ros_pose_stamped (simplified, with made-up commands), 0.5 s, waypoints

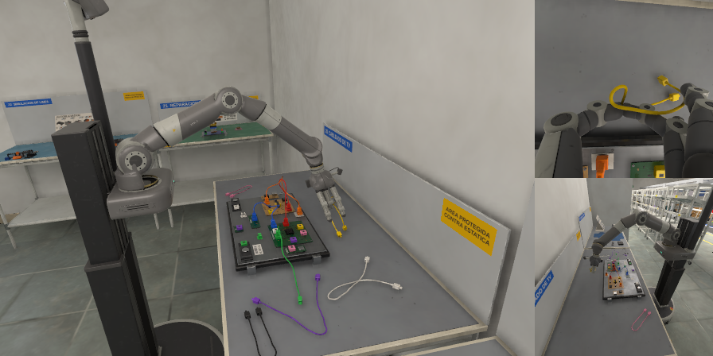R 805 42 79, 24 -8 -97, -6 -100 7, 0, tips 0 -13 158, 30 95 176, 0 6 161, -30 94 176. Base. Camera 302 -1188 739, 18 92 -36, 98 -21 -6
pose: {position: {x: 0.8046, y: 0.0419, z: 0.0793}, orientation: {x: 0.991, y: -0.027, z: 0.123, w: 0.038}}
gripper: {position: 0.0000}
thumb: {thumb_x: 0.0000, thumb_y: -0.0125, thumb_z: 0.1581}
index: {index_x: 0.0303, index_y: 0.0951, index_z: 0.1764}
middle: {middle_x: 0.0000, middle_y: 0.0059, middle_z: 0.1613}
ring: {ring_x: -0.0303, ring_y: 0.0941, ring_z: 0.1760}
base: {forward: 0.0000, left: 0.0000, turn_left: 0.000}

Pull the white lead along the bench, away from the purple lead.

pose: {position: {x: 0.8050, y: 0.0646, z: 0.0384}, orientation: {x: 0.991, y: -0.027, z: 0.125, w: 0.037}}
thumb: {thumb_x: 0.0000, thumb_y: -0.0061, thumb_z: 0.1543}
index: {index_x: 0.0303, index_y: 0.0953, index_z: 0.1764}
middle: {middle_x: 0.0000, middle_y: -0.0050, middle_z: 0.1544}
ring: {ring_x: -0.0303, ring_y: 0.0941, ring_z: 0.1759}
